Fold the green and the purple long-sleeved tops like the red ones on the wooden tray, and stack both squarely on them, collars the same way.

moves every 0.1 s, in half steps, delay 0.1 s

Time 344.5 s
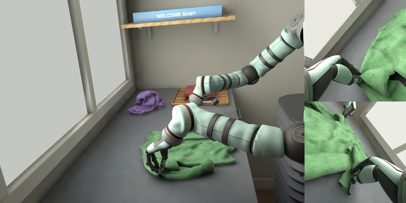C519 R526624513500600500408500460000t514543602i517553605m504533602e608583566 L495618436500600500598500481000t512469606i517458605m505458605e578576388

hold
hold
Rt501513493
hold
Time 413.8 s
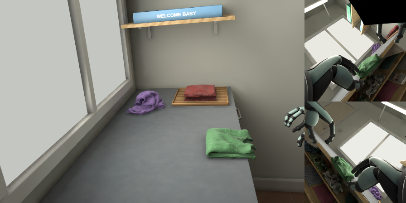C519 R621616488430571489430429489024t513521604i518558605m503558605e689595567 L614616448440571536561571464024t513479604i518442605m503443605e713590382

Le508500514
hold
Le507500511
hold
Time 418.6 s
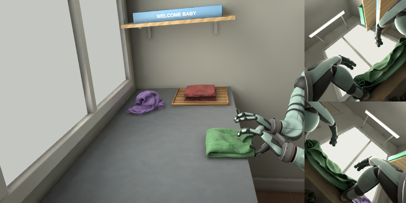C519 R576617493407538501462407501075t513494604i518582606m503582605e665597550 L570616462416538538535593485074t513505604i518418605m503419605e672606398

R497484501t500504501 L498490499
Rt500506501 L497492501t500496501
R500492500t500506501
Rt500506501 L500496500t500498500
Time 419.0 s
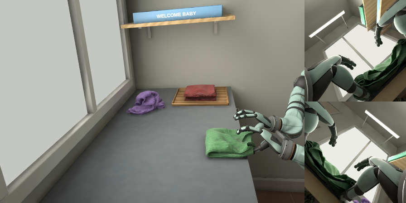C519 R576615493407538501462407501075t513494604i518582606m503582605e665597551 L569614462416538538535593485073t513504605i518418605m503419605e672606399

Lt500501500
Rt499500500 Lt500501499
Rt500498500
hold
hold
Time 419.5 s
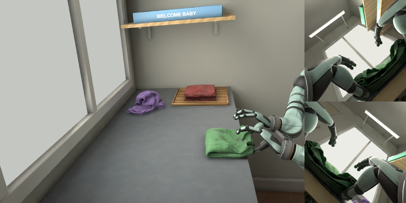C519 R575614493407538501462407501070t513498605i518582606m503582605e665597551 L569614462415538538535593485071t513502605i518418605m503419605e672606399

hold
R497498501 L497498501
R493498502 L495498502
R491496501 L492496503
R491496501 L490496503
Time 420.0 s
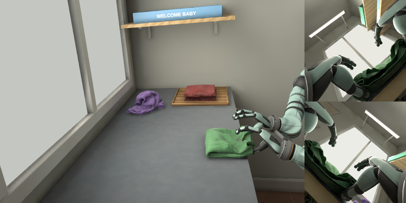C519 R574614493407538501462407501072t513497605i518582606m503582605e664597551 L568614462415538538535593485072t513503604i518418605m503419605e671606399

R491498501 L490498503
R493498502 L493498502
R497496501
R500496500
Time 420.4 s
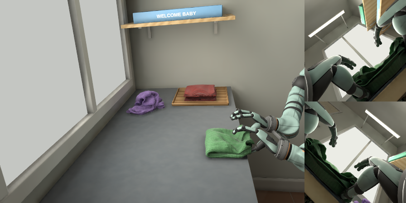C519 R572615493407538501462407501072t513497605i518582606m503582605e663596550 L566614462415538538535593485072t513503604i518418605m503419605e669606400

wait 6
Rt500501500i500499500m500497501 Lt500496500i500502500m500502500
R502498501t500503500i500496500m500494501 L502498501t500494500i500504500m500504500
Rm500495500 Lt499494500i500504500m500505500
Rt500503500i500497500m500495500 Lt499494500i500504500m500505500
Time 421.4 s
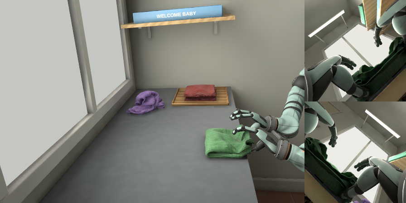C519 R572614493407538501462407501069t513498605i518580606m503579606e663596550 L566615462415538538535593485067t513500604i518420606m503420605e669606400

Rt500503500i500497500m500495500 Lt500494500i500504500m500505500
Rt500503500i500497500m500495500 Lt500494500i500504500m500505500
Rt500503500i500497500m500495500 Lt500495500i500504500m500505500
Rt500503500i500497500m500495500 Lt500495500i500504500m500505500
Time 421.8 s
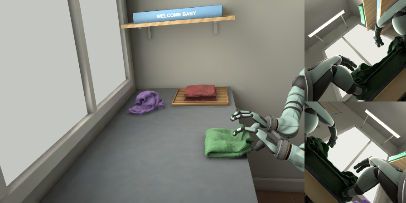C519 R572615493407538501462407501060t513502605i518576606m503573606e663596550 L566615463415538538535593485055t513493604i518425605m503426605e669606400

Ri500497500m500495500 Lt500495500i500504500m500505500
Rt499503500i500497500m500495500 Lt500495500i500504500m500505500
Ri500497500m500495500 Li500504500m500505500
Rt500503500i500497500m500494500 Lt500496500i500505500m500505500
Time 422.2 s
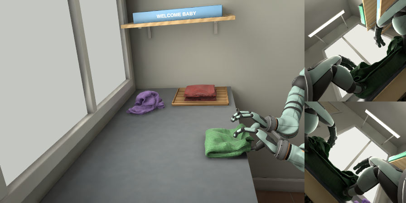C519 R572615493407538501462407501053t513504605i518572606m503567606e663596550 L566615463415538538535593485044t513488604i518430605m503432606e669606400

Rt500503500i500496500m500494500 Li500505500m500505500
Ri500496500m500494500 Lt500496500i500505500m500506500
Rt500503500i500496500m500494500 Li500505500m500506500
Rt500503500i500495500m500494500 Lt500496500i500505500m500506500
